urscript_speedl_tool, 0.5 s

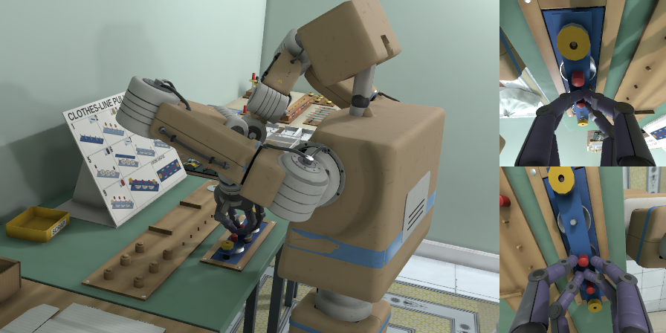R 38 592 1302, 0 100 0, 83 0 -55, 19, tips 0 -15 146, 0 20 147. L 25 594 1276, 13 90 42, -95 -1 31, 0, tips 0 8 143, 0 -6 144. Base. Camera 635, 3 32 95, 100 -9 0

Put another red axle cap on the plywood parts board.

speedl(in_tool([0.000, 0.000, -0.006, 0.00, 0.00, 0.00]), a=5) # right
rq_move(255) # right
set_thumb([0.000, 0.004, -0.002]) # right
set_index([0.000, -0.016, -0.006]) # right
speedl(in_tool([0.000, 0.000, 0.000, 0.00, 0.00, 0.00]), a=5) # left
rq_move(255) # left
set_thumb([0.000, 0.000, 0.000]) # left
set_index([0.000, 0.000, 0.000]) # left
set_base([0.000, 0.000, 0.000])
